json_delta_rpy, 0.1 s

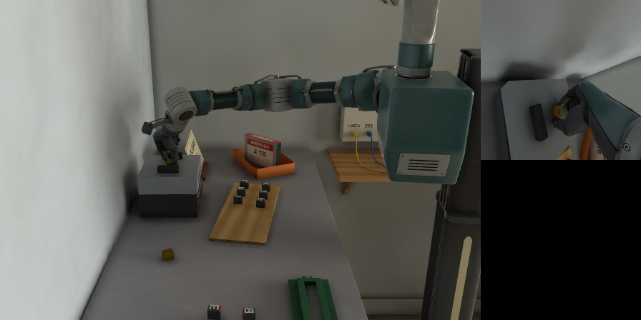R 669 -178 144, -15 -18 -97, 76 -65 0, 11, tips 15 29 124, 16 66 125, 6 45 62, -10 42 56, -22 42 51. Base. Camera 273 1168 690, 13 -92 -37, -99 -14 -1

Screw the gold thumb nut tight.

{"arm": {"grip": 0.00}}
